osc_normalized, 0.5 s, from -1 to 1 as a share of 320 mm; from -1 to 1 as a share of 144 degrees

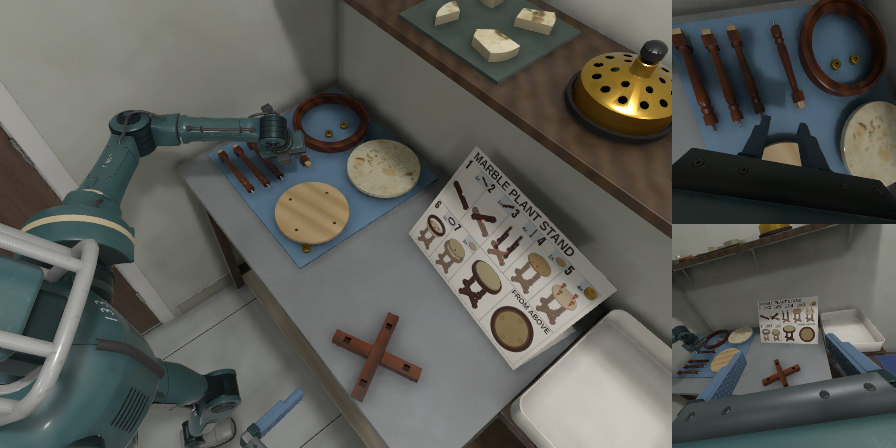R 407 -175 442, 78 55 -29, 58 -82 1, 110. L 452 581 122, 16 42 -89, 99 -11 12, 38. Base. Camera 395 -286 1073, 12 54 -83, 98 -22 -1

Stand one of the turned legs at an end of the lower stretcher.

[0.000, 0.000, 0.000, 0.000, 0.000, 0.000, -1.00, -0.194, 0.301, -0.090, 0.048, 0.044, 0.192, 0.32, 0.000, 0.000, 0.000]
